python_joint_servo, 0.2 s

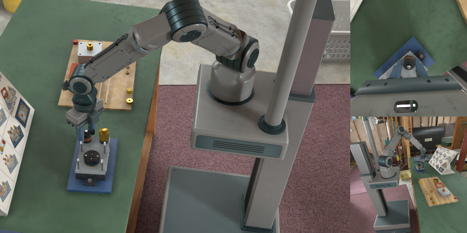R joints -60 46 -40 106 41 44 30, 495 247 77, 0 -1 -100, -54 -84 1, 35. Torso joints 512. Base. Camera 194 1416 1286, 2 -73 -68, -99 -10 8
arm.servo_j([-1.041, 0.797, -0.703, 1.846, 0.708, 0.773, 0.524])
arm.gripper.move(0.035)
torso.move(0.512)
base.move(0.000, 0.000, 0.000)

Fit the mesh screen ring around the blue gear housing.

arm.servo_j([-1.054, 0.774, -0.722, 1.843, 0.686, 0.797, 0.540])
arm.gripper.move(0.044)
